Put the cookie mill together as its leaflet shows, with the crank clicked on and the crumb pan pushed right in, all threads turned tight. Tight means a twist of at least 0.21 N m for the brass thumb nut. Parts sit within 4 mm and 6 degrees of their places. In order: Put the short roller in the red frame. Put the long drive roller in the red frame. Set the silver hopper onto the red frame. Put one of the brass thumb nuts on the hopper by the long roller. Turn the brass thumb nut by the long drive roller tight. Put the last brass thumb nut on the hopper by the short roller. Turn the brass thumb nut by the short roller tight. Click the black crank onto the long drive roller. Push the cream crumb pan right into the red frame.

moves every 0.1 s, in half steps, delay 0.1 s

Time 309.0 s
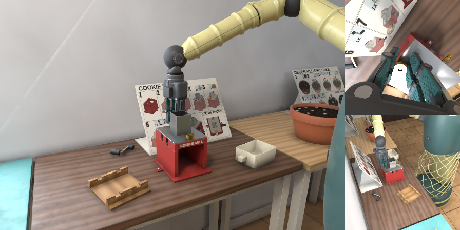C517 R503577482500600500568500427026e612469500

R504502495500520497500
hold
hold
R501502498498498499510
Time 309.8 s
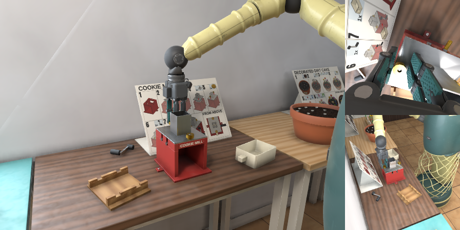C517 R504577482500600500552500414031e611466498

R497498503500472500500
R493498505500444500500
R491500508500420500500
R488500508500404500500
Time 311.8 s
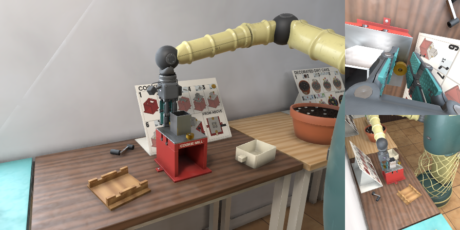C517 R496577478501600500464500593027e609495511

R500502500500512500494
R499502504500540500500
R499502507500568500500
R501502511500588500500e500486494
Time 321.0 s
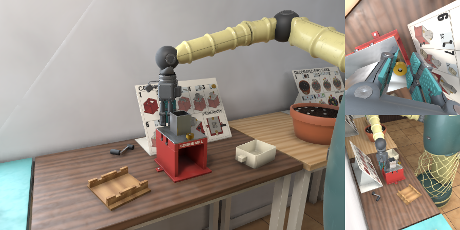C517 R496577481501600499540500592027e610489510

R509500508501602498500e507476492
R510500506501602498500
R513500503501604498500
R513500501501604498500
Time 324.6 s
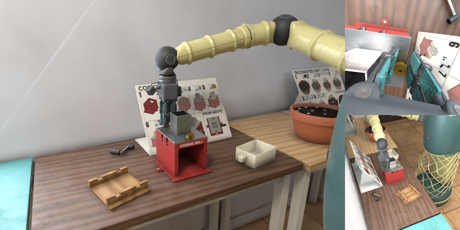C517 R496577479501600500476501597027e609495512

R502500513500598500500
R505500512501604498500
R508500509501604498500
R509500508501602498500
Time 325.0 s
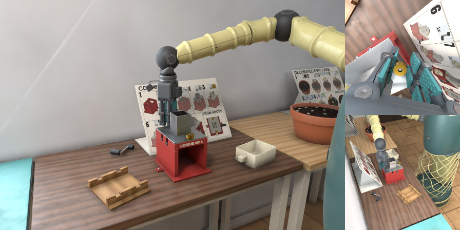C517 R496577481501600499546500589027e610490510

R510500506501602498500e505474491
R513500503501604498500
R513500501501602498500
R513500498501604498500
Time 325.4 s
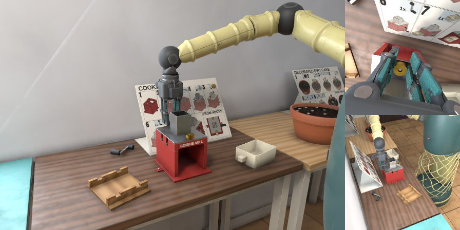C517 R499577483500600499596500529027e612484508

R512500495500604497500
R512500492498602499500
R511500491501602498500
R509500489501588498500e494466479
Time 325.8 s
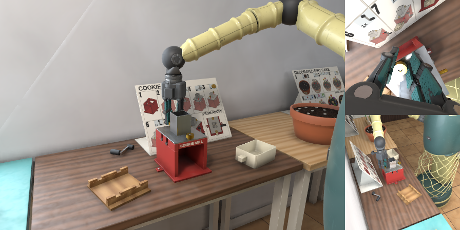C517 R502578483500600500583500444027e612472502

R507500492498564499500
R504500495498538499500
hold
hold
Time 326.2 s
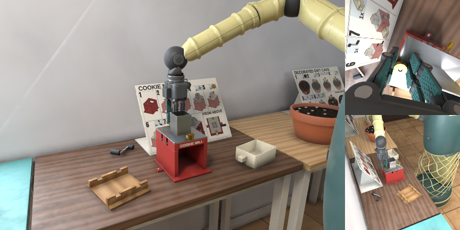C517 R503578482500600500553500415026e611469500

R501498498498500499510
R501498498498500499505
hold
R497500500500480500500
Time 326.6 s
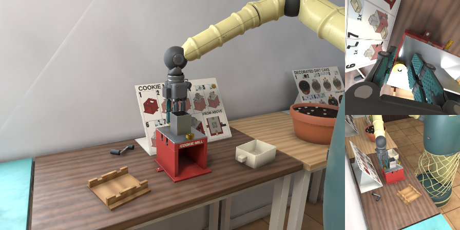C517 R504577481501600500552499414031e611469500

R493500505500452500500
R492500509500426500500
R491500508500408500500
R488500505500400500500
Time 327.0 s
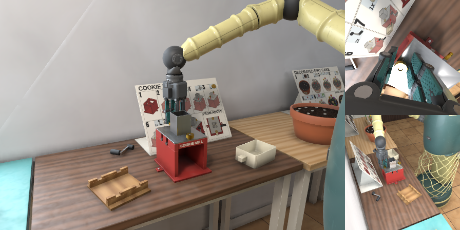C517 R502577483501600500583499444032e612476504

R487500502500398500500
R486500501500396500500
R486500498499396502500
R488500495499398502500
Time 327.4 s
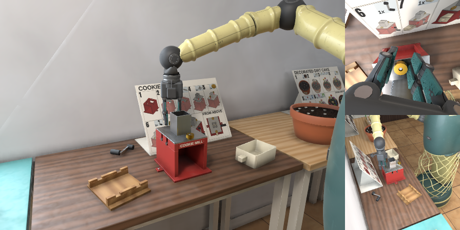C517 R500577483501600500599499510032e611482507

R488500492502396501500
R489502491502396501500e497536513
R492500488500398500500
R495500488500398500500
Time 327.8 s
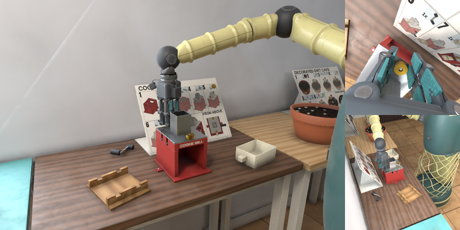C517 R497577482501600500562499579032e610489510

R496500486500398500500
R499500486500400500500
R499500489497420500500
R501500493498446499490
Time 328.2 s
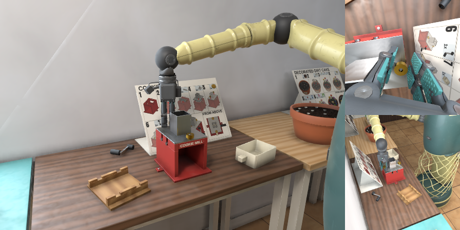C517 R496577479501600500489500599032e609494511

R501500496500472500500
hold
hold
R498500499500506500500
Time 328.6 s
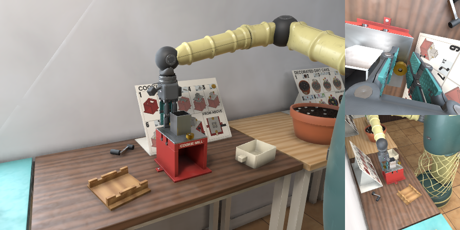C517 R496578478502600500463501593027e609496512

R499500502500532500494
R498500506500562500500e500492497
R499500510500584500500
R501500511500598500500
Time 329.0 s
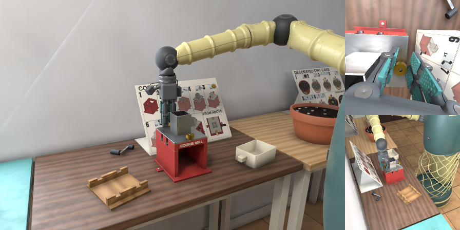C517 R496578479501600500486501599027e609495511

R504500511500604500500
R505500510501604498500
R509500508501604498500e505472491
R510500506501604498500e507474492
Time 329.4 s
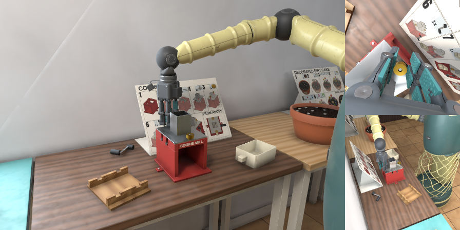C517 R497578482501600499567500574027e611488509

R512500505501604498500
R513500501501604498500
R513500498501604498500
R512500495500602497500
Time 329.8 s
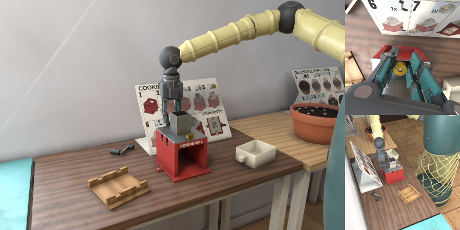C517 R500578484500600500600500504027e612481507

R512500492498604499500
R511498491498604499500e497462479
R509498489500592497500e496466480
R505498491500568497500
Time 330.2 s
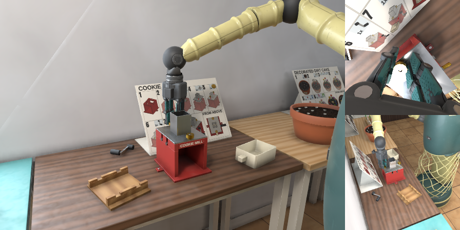C517 R503578483500600500573500432027e612472502

R504498493498542499510
R501498496500518500505
hold
hold
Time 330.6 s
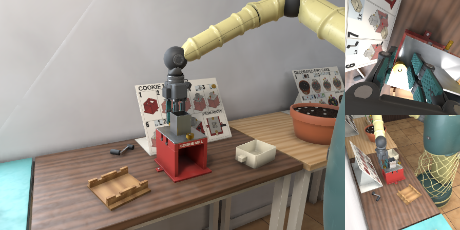C517 R503578481500600500552500415037e611469501

hold
R500500500
R499500502500486500500
R496500505500458500500
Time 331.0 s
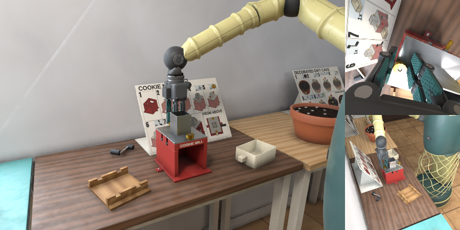C517 R503578481501600500552500415032e611470501

R492500506500432500500
R492500506500412500500
R489500506500400500500
R487500502500396500500
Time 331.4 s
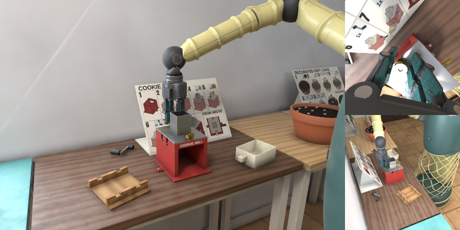C517 R502577483501600500586500448032e612475504

R486500501500396500500e498546520
R486502498500396500500e497544519
R487502497500396500500
R487500494500396500500
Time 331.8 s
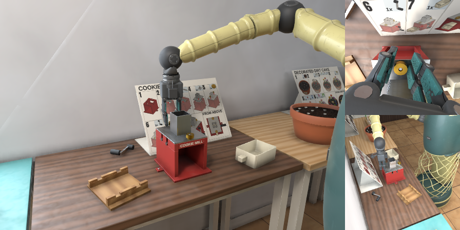C517 R499578483501600500594499535032e611486509

R488500489499398502500
R491500489499398502500
R494500489500396500500
R496500486500396500500
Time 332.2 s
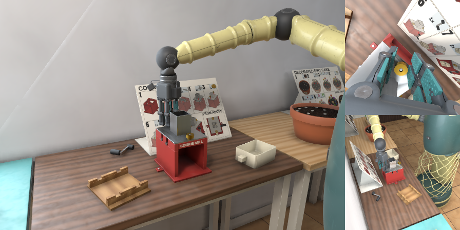C517 R496578481501600499541500591032e609492511

R498500485500398500500
R501500487500416500500e499524507
R502500491500440500490
R501500496500468500500
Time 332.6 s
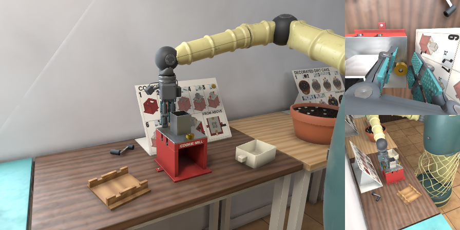C517 R496578478502600500478500598032e609496512

R501498498500488500500
hold
R501498498500504500500
R499500502500526500494
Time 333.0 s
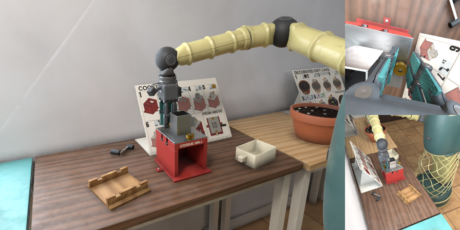C517 R496578478501600500463500593027e609497512

R499500504500554500500
R501500508500580500500
R501500511500596500500
R504500511500602500500
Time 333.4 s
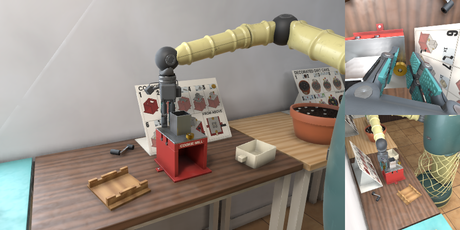C517 R496578480501600500500500600027e609494511

R506500511500604500500e505478494
R509500508498604499500e505478494
R510500506498604499500e505474491
R513498503501604498500e506470490
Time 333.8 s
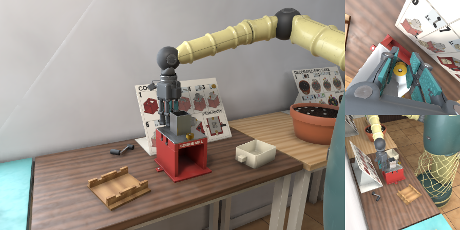C517 R497578483501600499571500570027e611489510

R513498501501606498500
R513498498500604497500
R512498495498602499500
R512498492498604499500
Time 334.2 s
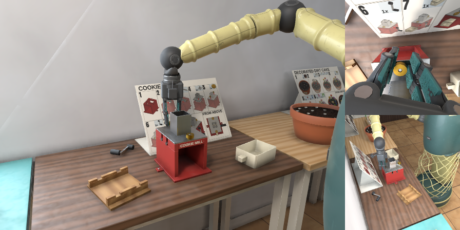C517 R500578484500600500600500498026e612482507

R512498489500604497500
R509498489500596497500
R505498488498574499500
R502498491500550500500e496484489
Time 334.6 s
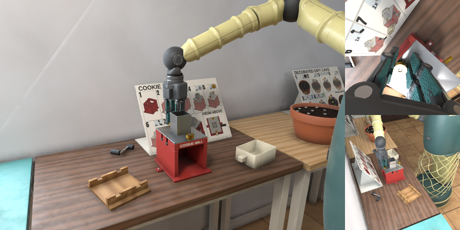C517 R503578483500600500570500429026e612473503

R501498493500526500500e498494496
hold
hold
R498498496500498500510
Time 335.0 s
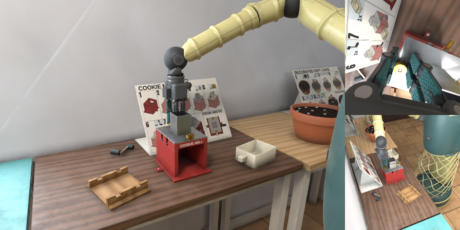C517 R504578482501600500551500414026e612470501

R498498496500498500505
hold
hold
hold
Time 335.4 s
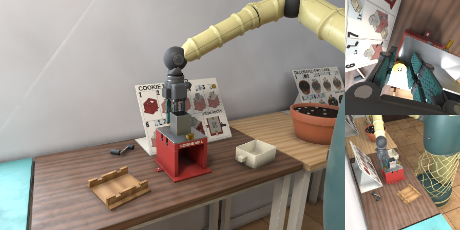C517 R503578481501600501552500415032e611470501

R497500503498478499500
R495498506500448500500
R493500508500424500500
R491500508500408500500
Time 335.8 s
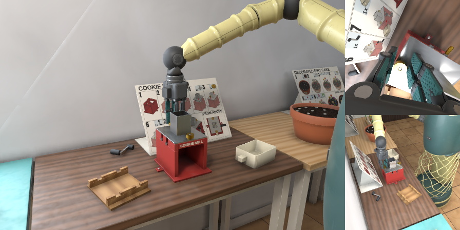C517 R503577482501600500567500426032e612473502

R488500505500398500500
R486500504499396502500
R486502501499398502500
R486500498500398500500
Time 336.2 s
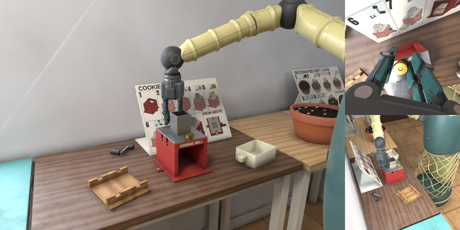C517 R500577483501600499600499502032e612483508

R487500494500396500500
R488500492500398500500e494536513
R489500491500398500500e495534512
R494502489500396500500e495530509
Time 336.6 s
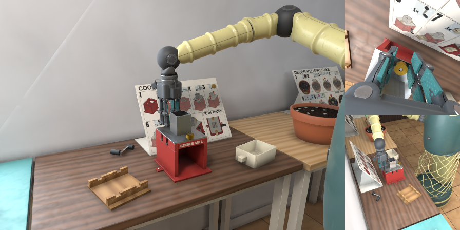C517 R497577482501600499576499565032e610489510

R493500486499396502500
R496500486499396502500
R501500487500404500500
R502500489500424500500
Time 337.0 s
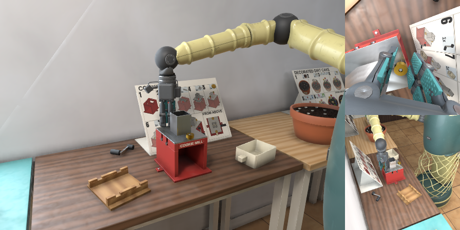C517 R496578479501600499496501600032e609496512

R499500492500448500490
R500500497500474500500
hold
R501500498
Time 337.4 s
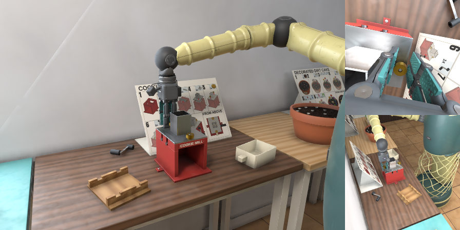C517 R496578478502600500464501593027e609497512

R501500498500508500500
R500500503500534500494
R499500507500564500500
R501500508500586500500e503488497
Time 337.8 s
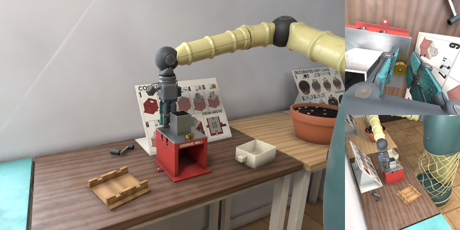C517 R496578479501600500474501596027e609496512

R504500511500600500500
R506500511500604500500
R508500509500604500500
R509500508501604498500
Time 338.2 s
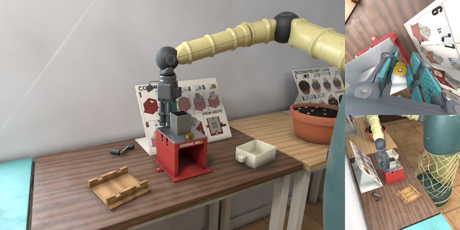C517 R496578481501600499544500590027e610492511

R512500505500606497500
R513500503498606499500
R514500499501606498500e506470490
R514500496501604498500
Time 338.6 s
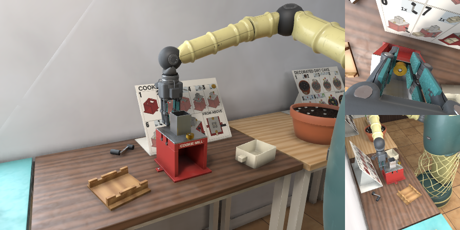C517 R499578484500600499595500531027e612485509

R514500493498604499500
R512500492498606499500
R511500488498606499500
R508500488500590497500
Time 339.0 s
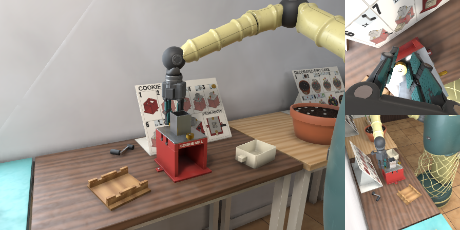C517 R502578483500600500589500454027e613477505

R504498490500566497500
R502498491500542500500
R500498494499518502500
hold
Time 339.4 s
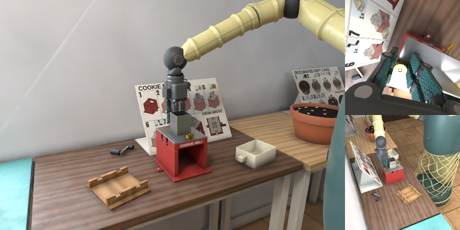C517 R503578482501600501554500416027e612471501

hold
R498498496500500500510
R498498496500500500505
hold
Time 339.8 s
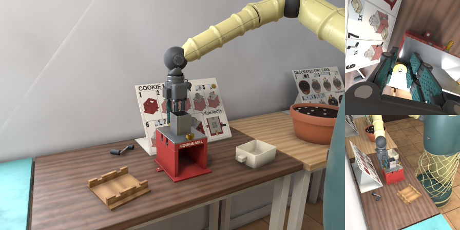C517 R503578482501600500552500415032e611470501

R500500500
R499500502500486500500
R496500505500458500500
R493500508500432500500e506536524
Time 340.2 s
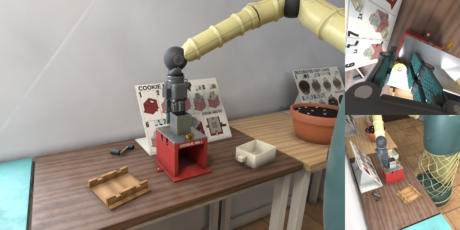C517 R503578481501600500556500417032e611471501

R492500509500412500500
R489500506500402500500
R486500504500400500500
R486500501500402500500
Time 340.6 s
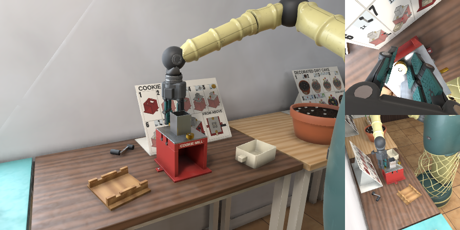C517 R501578483501600500594500466032e612479506

R487500499500400500500
R488502495500400500500
R487500494500400500500e494538513
R489500491500400500500
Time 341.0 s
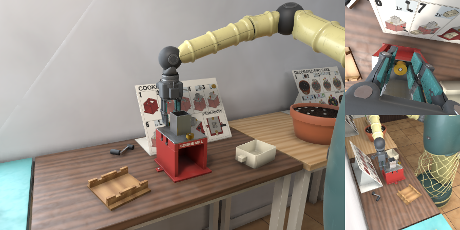C517 R498578483501600500591499541032e611486509

R492502491500400500500
R492500488499400502500
R493500486499400502500
R496500489500412500500
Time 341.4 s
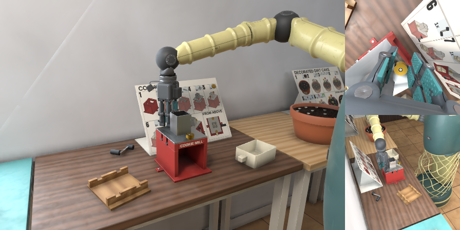C517 R496578481501600500536500593032e610493511

R499500492500436500500
R502500494500462500480
R500500497500486500500
hold
